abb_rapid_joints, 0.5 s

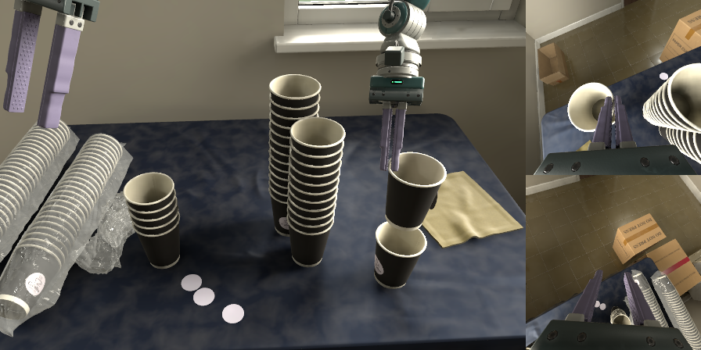R joints 89 13 -100 90 -117 95 111, 417 -94 1216, 38 -32 -87, -55 -84 7, 40. L joints 28 78 -99 98 -55 -23 -55, 262 347 1009, 61 -12 -78, -30 -95 -9, 5. Torso joints 840. Camera 809 120 1433, -78 3 -63, 5 100 -1
T_ROB_R: MoveAbsJ [89.0,13.0,-99.6,90.5,-117.3,94.8,110.9], vmax, fine, tool0;
T_ROB_R: g_MoveTo 40.0;
T_ROB_L: MoveAbsJ [28.1,77.7,-98.8,98.2,-55.3,-23.1,-54.5], vmax, fine, tool0;
T_ROB_L: g_MoveTo 4.6;
Set_torso [840.2];

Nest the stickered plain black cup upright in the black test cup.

T_ROB_R: MoveAbsJ [90.0,13.2,-99.4,90.8,-116.3,95.1,110.7], vmax, fine, tool0;
T_ROB_L: MoveAbsJ [29.0,79.1,-99.2,100.1,-53.3,-22.9,-56.7], vmax, fine, tool0;
T_ROB_L: g_MoveTo 0.0;
Set_torso [812.7];
